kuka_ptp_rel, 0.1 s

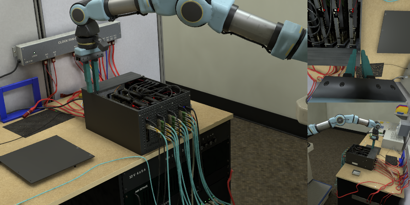R joints 59 61 -12 41 10 79 29, 488 -780 161, 0 0 -100, 100 -10 0, 14. Torso joints 594. Camera 1373 496 720, -62 -69 -37, -73 68 -6

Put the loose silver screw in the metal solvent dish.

PTP_REL {A1 -1.02, A2 0.31, A3 -3.36, A4 0.02, A5 3.25, A6 0.37, A7 11.60}
